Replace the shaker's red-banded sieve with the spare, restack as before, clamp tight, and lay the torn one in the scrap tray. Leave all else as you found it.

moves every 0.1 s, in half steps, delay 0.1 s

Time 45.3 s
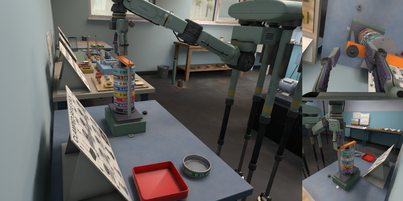C521 R462536513500600500548500412055e545510507

R500500500500600500500
R500500500500564500500
R500500500500524500500
hold
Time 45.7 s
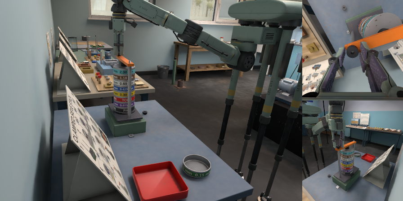C521 R462536513500600500502500400029e545510507

hold
R499500498500454500500
R499500498500408500497
R499500498500388500500
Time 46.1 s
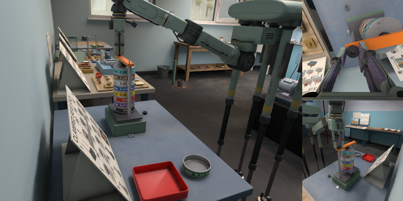C521 R462536513500600500523500403026e545510507

R499500498500386500500
R499500498500384500500
R499500498500388500500
R499500498500384500500
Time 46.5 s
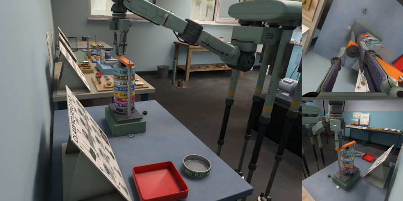C521 R462536513500600500588500453026e545510507

R499500498500388500500
R500500500500386500500
R500500500500386500500
R500500500500388500500
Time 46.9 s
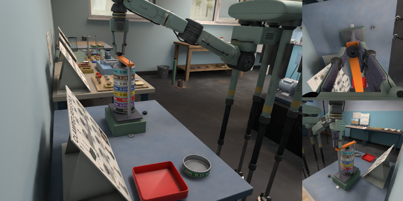C521 R462536513500600500594500533026e546509507

R500500500500386500500
R500500500500386500500
R500500500500388500500
R500500500500386500500
